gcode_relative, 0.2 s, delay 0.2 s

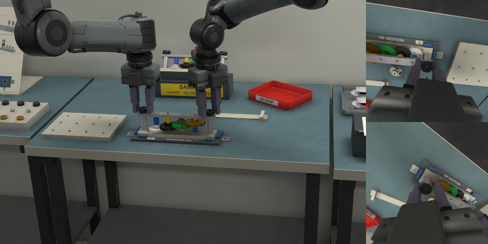R 352 -105 84, 0 0 -100, -67 74 0, 32. L 353 77 83, 0 0 -100, 6 100 0, 30. Base. Camera -1122 -388 693, 89 22 -39, 22 -98 -4

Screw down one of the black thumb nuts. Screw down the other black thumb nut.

T1 G91 G1 X-0.4 Y-0.4 Z-0.1 A-0.2 B-0.1 C-4.3 S14.1
T2 G91 G1 X-0.3 Y-0.4 Z0.1 A0.1 B0.1 C-4.3 S14.3
